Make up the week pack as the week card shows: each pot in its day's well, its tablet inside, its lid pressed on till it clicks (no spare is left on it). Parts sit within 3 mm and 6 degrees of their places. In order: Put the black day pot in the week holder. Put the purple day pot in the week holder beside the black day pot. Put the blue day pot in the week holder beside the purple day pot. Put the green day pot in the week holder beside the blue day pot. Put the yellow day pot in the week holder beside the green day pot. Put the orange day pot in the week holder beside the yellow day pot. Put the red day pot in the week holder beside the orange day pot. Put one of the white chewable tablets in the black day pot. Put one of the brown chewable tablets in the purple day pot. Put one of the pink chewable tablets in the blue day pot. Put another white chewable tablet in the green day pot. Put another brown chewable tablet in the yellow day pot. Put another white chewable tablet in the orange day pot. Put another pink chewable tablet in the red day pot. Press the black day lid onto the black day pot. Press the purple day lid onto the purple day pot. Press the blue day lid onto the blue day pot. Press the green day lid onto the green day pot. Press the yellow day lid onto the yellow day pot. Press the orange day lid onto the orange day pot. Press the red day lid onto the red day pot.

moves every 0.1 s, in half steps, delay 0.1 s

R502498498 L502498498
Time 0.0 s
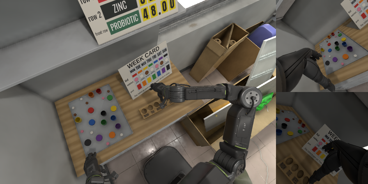C567 R522679319500600500438500578081t513490603i518589604m503590605r489590602l476588586e613638298 L447682230500600500562500422081t513510603i518411604m503410605r489410602l476412586e462630136

R502494498 L502494498
R502480498e498482500 L502480498e500480502
R502462500e498464500 L502462500e500462502
R502444500e498450500 L502444500e500448502
R502436500e498446500 L502436498e500444502
R502436498e498444500 L502438498e500444502
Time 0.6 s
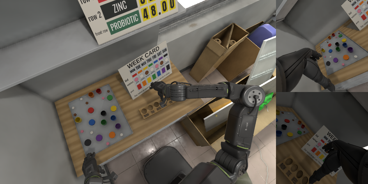C567 R522674319500600500438500578081t513490603i518589604m503590605r489590602l476588586e613633298 L447677230500600500562500422081t513510603i518411604m503410605r489410602l476412586e462626136

R502440498e498444500 L502440498e500444502
R502444498e498446500 L502444500e500444502
R502450500e498448500 L502450500e498446502
R502462500e500454502 L502462500e496452503
hold
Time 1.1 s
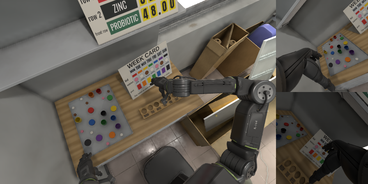C567 R522662319500600500438500578081t513490603i518589604m503590605r489590602l476588586e613622298 L447664230500600500562500422081t513510603i518411604m503410605r489410602l476412586e463614136

hold
R502498498
hold
hold
B501500498
B503502490
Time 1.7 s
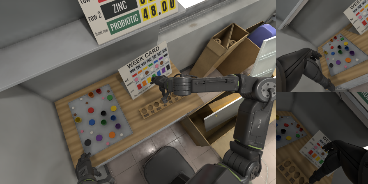C567 R522659319500600500438500578081t513490603i518589604m503590605r489590602l476588586e613618298 L447662230500600500562500422081t513510603i518411604m503410605r489410602l476412586e462610136

B507504478
B512506464
B516508453
B519509443
B522510435
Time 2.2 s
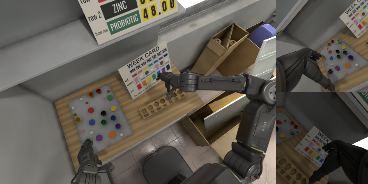C567 R531659325500600500446500584081t513490603i518589604m503590605r489590602l476588586e619618296 L448662245500600500554500416081t513510603i518411604m503410605r489410602l476412586e453610150

B524511429
B525512426
B525512426
B525511428
B523510433
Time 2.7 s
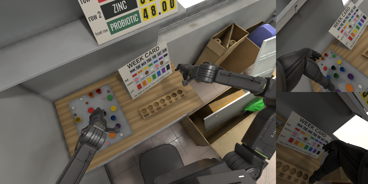C567 R557659338500600500470500596081t513490603i518589604m503590605r489590602l476588586e635618286 L455662282500600500530500404081t513510603i518411604m503410605r489410602l476412586e435610189

B520509439
B517508448
B514507459
B509505472
B505503485
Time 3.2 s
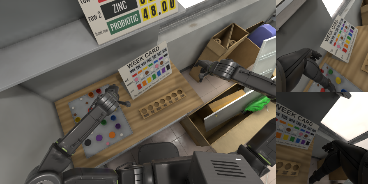C567 R581659343500600500492500600081t513490603i518589604m503590605r489590602l476588586e645618275 L469662311500600500508500400081t513510603i518411604m503410605r489410602l476412586e429610223

L501498494
hold
hold
hold
hold
